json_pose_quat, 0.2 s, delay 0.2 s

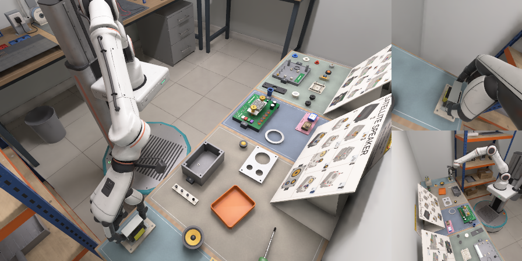R 506 -590 920, 18 -5 -98, -24 -97 1, 36, tips 21 26 177, 22 103 178, 9 64 89, -14 61 79, -31 59 72. Camera 815 -714 1609, -32 58 -75, 90 43 -5
{"arm": {"position": [0.506, -0.590, 0.920], "rotation": [0.014, 0.988, -0.119, 0.092], "gripper": 0.036, "thumb": [0.021, 0.026, 0.177], "index": [0.022, 0.103, 0.178], "middle": [0.009, 0.064, 0.089], "ring": [-0.014, 0.061, 0.079], "little": [-0.031, 0.059, 0.072]}}

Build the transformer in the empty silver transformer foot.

{"arm": {"position": [0.506, -0.590, 0.919], "rotation": [0.028, 0.973, -0.121, 0.192], "gripper": 0.021, "thumb": [0.024, 0.066, 0.167], "index": [0.026, 0.066, 0.167], "ring": [-0.014, 0.062, 0.079], "little": [-0.030, 0.059, 0.072]}}
